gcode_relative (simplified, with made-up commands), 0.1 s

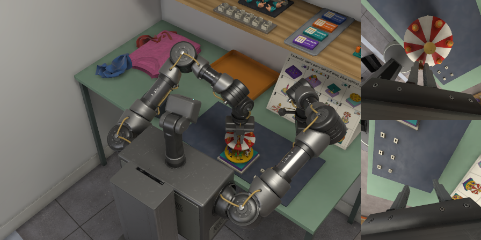R 595 -198 157, 0 0 -100, 87 50 -1, 60. L 433 -10 176, 0 0 -100, 54 -84 0, 13. Base. Camera -653 -635 1566, 53 46 -71, 61 -79 -5

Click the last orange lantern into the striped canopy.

T2 G91 G1 X0.0 Y0.0 Z0.0 A0.0 B0.0 C0.0 S0.0
